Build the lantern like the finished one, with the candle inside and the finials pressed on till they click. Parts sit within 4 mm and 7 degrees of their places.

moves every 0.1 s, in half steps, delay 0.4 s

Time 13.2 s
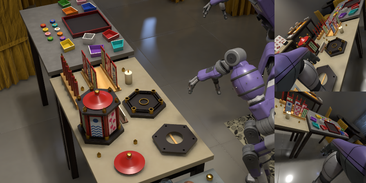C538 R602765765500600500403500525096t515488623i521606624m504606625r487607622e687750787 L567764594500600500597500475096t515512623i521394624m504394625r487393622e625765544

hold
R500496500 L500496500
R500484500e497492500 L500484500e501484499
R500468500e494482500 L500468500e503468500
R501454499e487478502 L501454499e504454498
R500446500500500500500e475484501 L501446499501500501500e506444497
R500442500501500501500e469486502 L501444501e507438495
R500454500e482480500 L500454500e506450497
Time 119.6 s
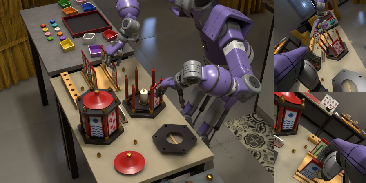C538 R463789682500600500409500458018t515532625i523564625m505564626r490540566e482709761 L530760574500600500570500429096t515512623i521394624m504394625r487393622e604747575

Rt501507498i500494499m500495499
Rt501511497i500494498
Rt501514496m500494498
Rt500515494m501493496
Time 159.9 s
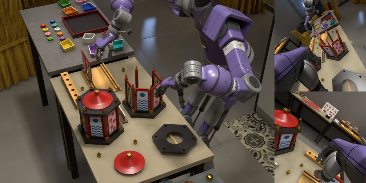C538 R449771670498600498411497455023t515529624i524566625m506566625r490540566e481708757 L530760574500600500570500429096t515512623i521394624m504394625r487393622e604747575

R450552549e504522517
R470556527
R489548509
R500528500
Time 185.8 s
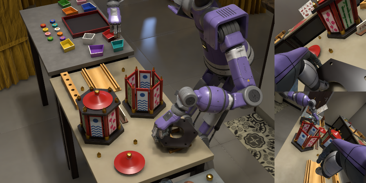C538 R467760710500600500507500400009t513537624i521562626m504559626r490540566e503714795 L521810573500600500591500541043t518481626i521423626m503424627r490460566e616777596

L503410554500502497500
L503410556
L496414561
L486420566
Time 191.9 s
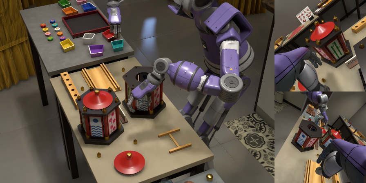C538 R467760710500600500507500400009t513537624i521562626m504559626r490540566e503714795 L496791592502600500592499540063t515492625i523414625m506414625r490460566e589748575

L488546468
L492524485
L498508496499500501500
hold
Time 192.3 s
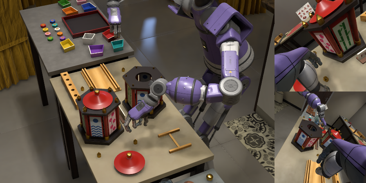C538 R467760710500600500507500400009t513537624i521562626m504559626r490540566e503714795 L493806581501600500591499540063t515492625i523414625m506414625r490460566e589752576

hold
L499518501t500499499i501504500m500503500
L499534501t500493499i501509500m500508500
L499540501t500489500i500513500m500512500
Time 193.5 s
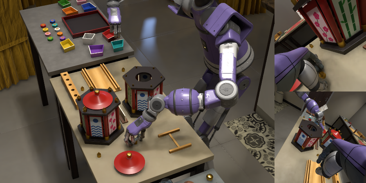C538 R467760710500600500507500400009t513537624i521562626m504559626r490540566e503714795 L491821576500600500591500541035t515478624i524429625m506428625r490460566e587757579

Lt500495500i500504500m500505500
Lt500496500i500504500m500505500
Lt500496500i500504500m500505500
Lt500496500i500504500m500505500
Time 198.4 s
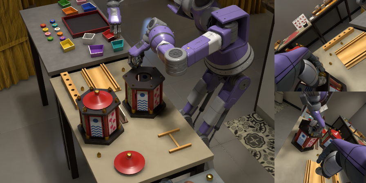C538 R467760710500600500507500400009t513537624i521562626m504559626r490540566e504713795 L492776662500600500591500541011t516468625i524441625m507443625r490457556e534730599

R507590517 Lt500501500i500498500m500498500
R509602519 Lt500502500i500497500m500497500
R511600518 Lt500503500i500497500m500497500
R509602519 Lt500508500i500492500m500490500r500501503
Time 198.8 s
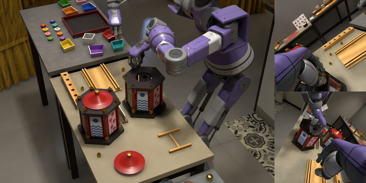C538 R468764711500600500507500400019t514531624i523565626m506564626r490540566e504714796 L492776662500600500591500541012t516468625i524441625m507443626r490457556e534730599

R508600518 Lt500506500i500492500m500490500r500502506
R509602519 Lr500503507
R508596518 Lr500501505
R508576515 Lr500501504
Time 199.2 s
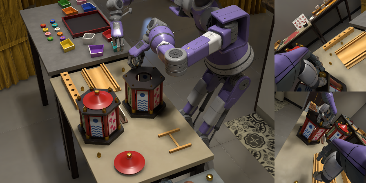C538 R470787715500600500507500400031t515524624i524570626m506570626r490540566e505721797 L492776662500600500591500541018t515471625i524437625m507439626r490457556e534730599

R505554510
R502528504
R501508501 L500496500
L500480500
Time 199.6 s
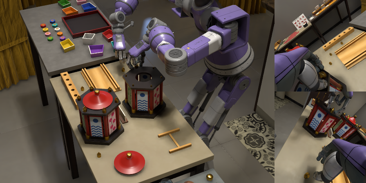C538 R471808719500600500507500400031t515524624i524570626m506570626r490540566e504726796 L492776662500600500591500541032t515476625i524430626m507430626r490460564e534730599

L501462496e500458497
L510450474500510500500e527438465
L521446447500520500500
L534462423501530499500
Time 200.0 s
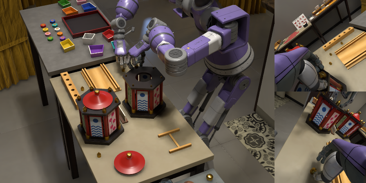C538 R472813720500600500507500400031t515524624i524570626m506570626r490540566e503727795 L492775662500600500591500541032t515477625i524430626m507430626r490460566e534730599

L538484413501534499500
L539494409500536500500
L539496409500536500500
L538494410500536500500
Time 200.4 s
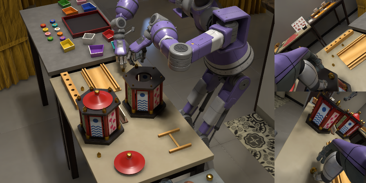C538 R472813720500600500507500400031t515524624i524570626m506570626r490540566e503727796 L494766656500600500594500534032t515477625i524430626m507430626r490460566e540721592

L538494407500536500500
L538494407500536500500
L539496406499536499500
L539496409499538499500
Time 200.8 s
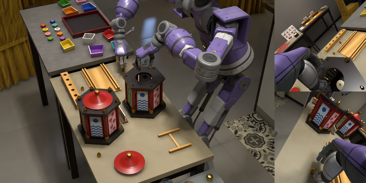C538 R472813720500600500507500400031t515524624i524570626m506570626r490540566e503727796 L503764635500600500600500506032t515477625i524430626m507430626r490460566e575722573

L538494410500538500500
L536494409500536500500
L536496409500536500500
L539496409499538499500
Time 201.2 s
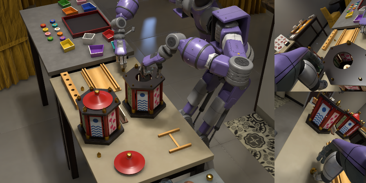C538 R472813720500600500507500400031t515524624i524570626m506570626r490540566e503727796 L511763618500600500599500483032t515477625i524430626m507430626r490460566e595723570

L539494412499536499500
L538494410500536500500
L535496416499536501500
L528496431497530500500
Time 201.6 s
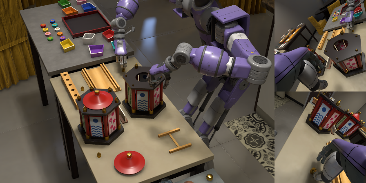C538 R472813720500600500507500400031t515524624i524570626m506570626r490540566e503727796 L520761596500600501589500454032t515477625i524430626m507430626r490460566e613722573

L520498451499522499500
L510500477
L504500493
hold
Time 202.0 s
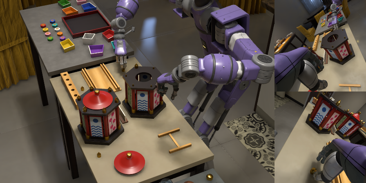C538 R472813720500600500507500400031t515524624i524570626m506570626r490540566e503727796 L527760580499600501576501436032t515477625i524430626m507430626r490460566e615722573

hold
R499516501
R497534503
R497542503
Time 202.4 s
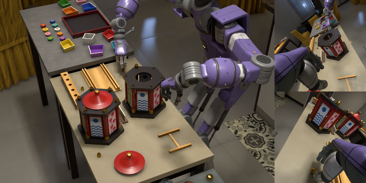C538 R472813720500600500507500400031t515524624i524570626m506570626r490540566e503727796 L530760574500600500570500428032t515477625i524430626m507430626r490460566e614722573

R500538500
R500522500
hold
hold
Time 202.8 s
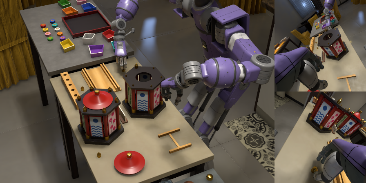C538 R472816720500600500507500400031t515524624i524570626m506570626r490540566e502728795 L530760574500600500570500429032t515477625i524430626m507430626r490460566e614722573

hold
Rt500505500i500494500m500494500
hold
Rt500505500i500493500m500494500
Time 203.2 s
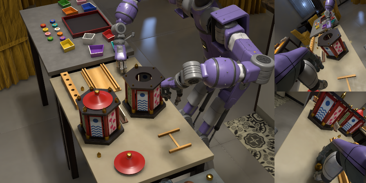C538 R472822720500600500507500400031t515524624i524570626m506570626r490540566e501730793 L530760574500600500570500429032t515477625i524430626m507430626r490460566e614722573

Rt500504500i500493500m500494500
Rt500504500i500494500m500494500
Rt500504500i500493499m500494499
Rt500504500i500493499m500494499
Rt500502499i499498499m500498499
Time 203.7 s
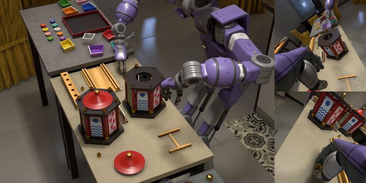C538 R472822720500600500507500400020t515529624i524563626m506564626r490540566e501730793 L530760574500600500570500429032t515477625i524430626m507430626r490460566e614722573

Rt501507498i499498499m500498499r500500498
Rt501510497i499497499m500497499r500500497
R500490500m500497498r500500497e497492497
R501470499i499495498m499496498r500500497
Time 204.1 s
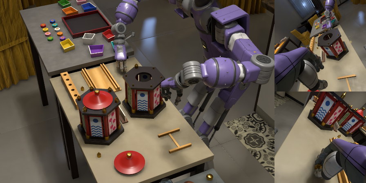C538 R472821720500600500507500400012t515531625i524557626m506558626r490540566e501730793 L530760574500600500570500429032t515477625i524430626m507430626r490460566e614722573

R506446487i499494498m499495498r500500497
R520428469r500500497
R529420453i499496499r500500497
R535422443
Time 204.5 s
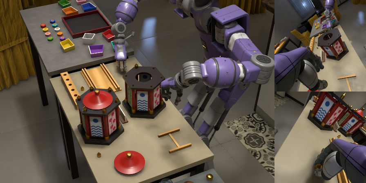C538 R472820720500600500507500400011t515532624i524558626m507558625r490540563e501729793 L530760574500600500570500429032t515477625i524430626m507430626r490460566e614722573

R541422437r500501497
R541426437e482472484
R542426436
R539426436t500509498r500501499
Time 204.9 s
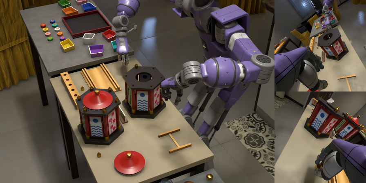C538 R477803711499600500507500400010t515532624i524557626m506558625r490540559e503724795 L530760574500600500570500429032t515477625i524430626m507430626r490460566e614722573

R541426434
R541430434
R543434431e463458448
R547440427e463452434
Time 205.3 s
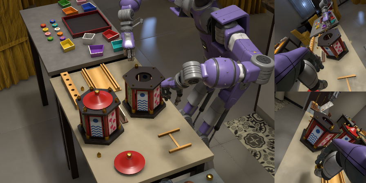C538 R486787698499600500507500400010t515532624i524557626m506558625r490542557e498718791 L530760574500600500570500429032t515477625i524430626m507430626r490460566e614723573

R550452421e461452421
R552464415e461452411
R555474412
R555486412
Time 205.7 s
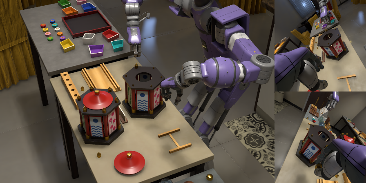C538 R495773683499600500507500400010t515533624i524557626m506558625r490542556e491709780 L530760574500600500570500429032t515477625i524430626m507430626r490460566e614722573

R556492411
R555500412
R556504411e490490383
R555506412e500492384
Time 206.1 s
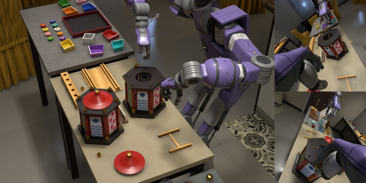C538 R507767665499600500507500400010t515533624i524557626m506558625r490542556e483700758 L530760574500600500570500429032t515477625i524430626m507430626r490460566e614723573

R545516430e501504409
R524532462
R506534487
R500516497
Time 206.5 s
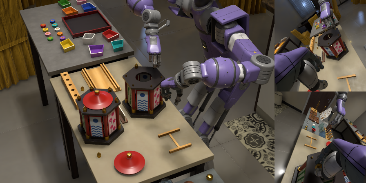C538 R519767646500600500507500400010t515533624i524557626m506558625r490542556e481698733 L530760574500600500570500429032t515477625i524430626m507430626r490460566e614722573

hold
hold
hold
R499504501
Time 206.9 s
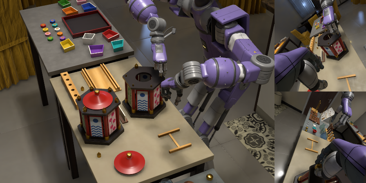C538 R522773640500600500507500400010t515533624i524557626m506558625r490542556e481702725 L530760574500600500570500429032t515477625i524430626m507430626r490460566e614722573

R499508501
R500516500t499509497i499495498m500497498r500501499
R500520500
R500514500
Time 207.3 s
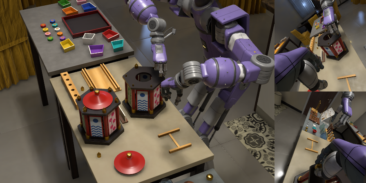C538 R522773641500600500507500400010t515533624i524557626m506558625r490542556e481702725 L530760574500600500570500429032t515477625i524430626m507430626r490460566e614722573

hold
hold
hold
Rt501504499i499498499m500498499
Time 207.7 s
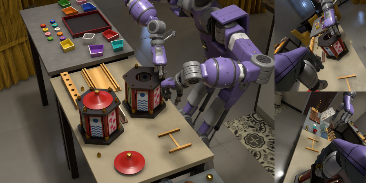C538 R522776641500600500507500400010t514533624i524557625m506558625r490543555e480705725 L530760574500600500570500429032t515477625i524430626m507430626r490460566e614722573

Rt501500500i500499500m500499500
Rt500499500i500501500m500501500
Rt500498500i500502500m500502500
Rt499498500i500502500m500503500
Rt500498500i500503500m500503500
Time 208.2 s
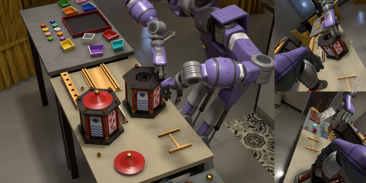C538 R522776641500600500507500400011t514532624i524557625m506559625r490543555e480705725 L530760574500600500570500429032t515477625i524430626m507430626r490460566e614722573

Rt500492500i500510500m500509500r500498504
Rt501494500i500510500r500497506
Rr500497507
Rr500499506
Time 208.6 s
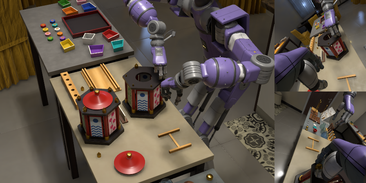C538 R522776641500600500507500400016t514530624i524560625m506562625r490543555e480705725 L530760574500600500570500429032t515477625i524430626m507430626r490460566e614722573

Rr500500504
Ri499500500r500501503
R500488500
R500468500r500500501
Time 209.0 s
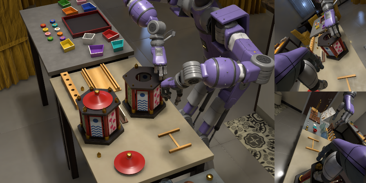C538 R522776641500600500507500400030t515524624i524569625m506569625r490540562e480705725 L530760574500600500570500429032t515477625i524430626m507430626r490460566e614722573

R481454497
R449448494500504500500e508464526
R419462491500506500500e503476535
R399480490500508500500e497498533
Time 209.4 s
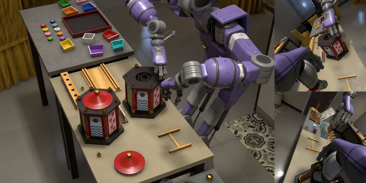C538 R522773641500600500507500400031t515524624i523570625m506570625r490540566e481703726 L530760574500600500570500429032t515477625i524430626m507430626r490460566e614722573

R393498490501508499500e493518523
R389500489500508500500e492522517
R389506491500508500500e492524512
R392516494500508500500
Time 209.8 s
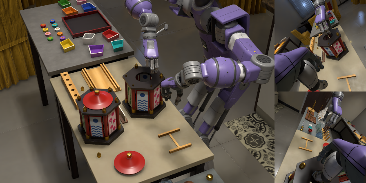C538 R510766639500600500504500400031t515524624i523570625m506570625r490540566e482698730 L530760574500600500570500429032t515477625i524430626m507430626r490460566e614722573

R395532500499508501500
R411556509499508501500
R427574518
R443588524501504501500e493550507
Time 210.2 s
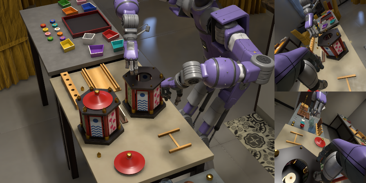C538 R483767637501600500497500400031t515524624i523570625m506570625r490540566e479704734 L530760574500600500570500429032t515477625i524430626m507430626r490460566e614722573

R458596529501504501500e496548510
R466600531500504500500e498552511
R469602531499504501500e499556513
R469604531e502560510
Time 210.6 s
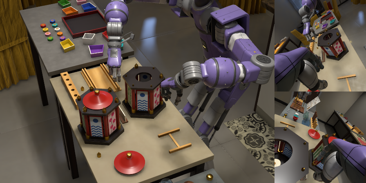C538 R467781640500600500493500400031t515524624i523570625m506570625r490540566e477715736 L530760574500600500570500429032t515477625i524430626m507430626r490460566e614722573

R473588527500502500500e503554506
R478566521500502500500
R488542513
R495516506
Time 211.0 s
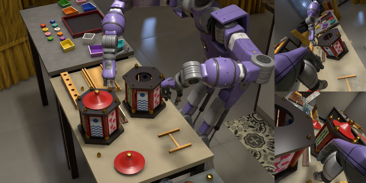C538 R461801646500600500491500400031t515524624i523570625m506570625r490540566e477724737 L530760574500600500570500429032t515477625i524430626m507430626r490460566e614722573

hold
hold
hold
R500516497
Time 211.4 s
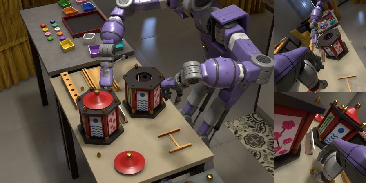C538 R457813650500600500490500400031t515524624i523570625m506570625r490540566e478734738 L530760574500600500570500429032t515477625i524430626m507430626r490460566e614722573

R500532497
R500542500
R500536500
R500522500
R500508500
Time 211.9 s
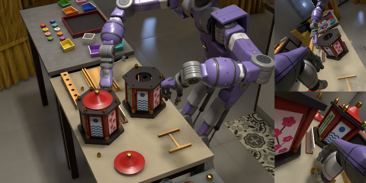C538 R457816650500600500490500400031t515524624i523570625m506570625r490540566e478736737 L530760574500600500570500429032t515477625i524430626m507430626r490460566e614722573

hold
hold
Rt500502500i500497500m500498500
Rt500505500i500495500m500495500
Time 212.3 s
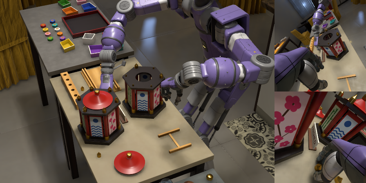C538 R457821650500600500490500400031t515524624i523570625m506570625r490540566e479740736 L530760574500600500570500429032t515477625i524430626m507430626r490460566e614722573

Ri500495500
Rt500504500i500495500m501495500
Rt500504500i500495500m501495500
Rt500504500i500495500m500495500
Rt500504500i500494500m500495500
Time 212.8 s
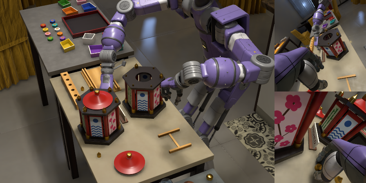C538 R457821650500600500490500400023t515528624i523565626m506565625r490540566e479740736 L530760574500600500570500429032t515477625i524430626m507430626r490460566e614722573

Rt500504500i500494500m500495500
Rt500499500m500500499
Rt501505499i500498499m500499499
Rt501510497i499497498m499497498r500500497
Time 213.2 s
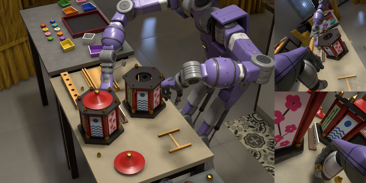C538 R457821650500600500490500400014t515531624i524559626m506560625r490540566e479740736 L530760574500600500570500429032t515477625i524430626m507430626r490460566e614722573

Ri499498498
R500498500t501507498i499497499r500500497
R500480500i499496499r500500497
R501456499e493466507
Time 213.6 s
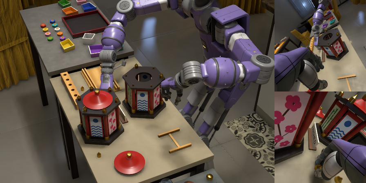C538 R457821650500600500490500400012t515531625i524557626m507559625r490540566e479740736 L530760574500600500570500429032t515477625i524430626m507430626r490460566e614722573

R507426501r500500497e491446516
R516408503500498500500e493438523
R521396503500496500500t501507498i499495498m500496499r500501498e496436526
R523396504500496500500t501508498e498438523
